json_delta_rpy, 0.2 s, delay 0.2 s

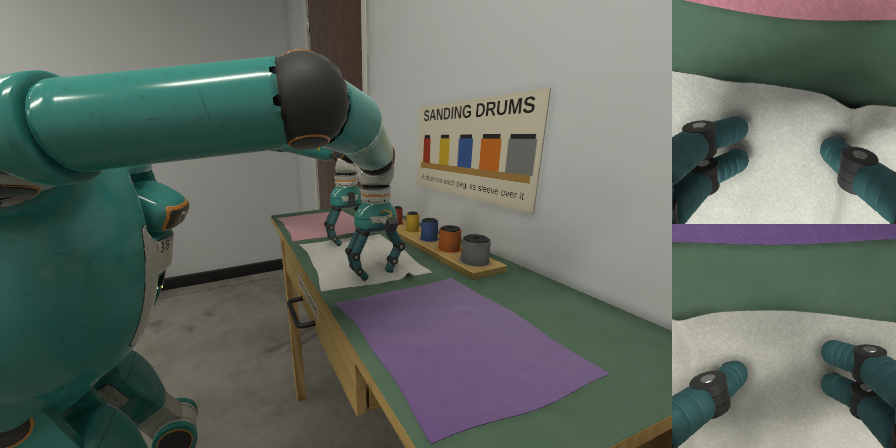R 550 -113 877, -1 0 -100, -100 0 1, 46, tips 0 -32 145, 12 31 146, -12 31 146. L 571 103 877, -1 -1 -100, 100 1 -1, 45, tips 0 32 145, 12 -31 146, -12 -30 146. Base. Camera 276 -668 1160, 31 91 -28, 94 -33 -5

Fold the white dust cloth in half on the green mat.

{"right": {"grip": 0.22, "thumb": {"thumb_x": 0.0, "thumb_y": 1.3, "thumb_z": 0.2}, "index": {"index_x": 0.0, "index_y": -1.4, "index_z": 0.1}, "middle": {"middle_x": 0.0, "middle_y": -1.1, "middle_z": 0.1}}, "left": {"grip": 0.20, "thumb": {"thumb_x": 0.0, "thumb_y": -1.8, "thumb_z": 0.0}, "index": {"index_x": 0.0, "index_y": 1.0, "index_z": 0.0}, "middle": {"middle_x": 0.0, "middle_y": 1.0, "middle_z": 0.1}}}
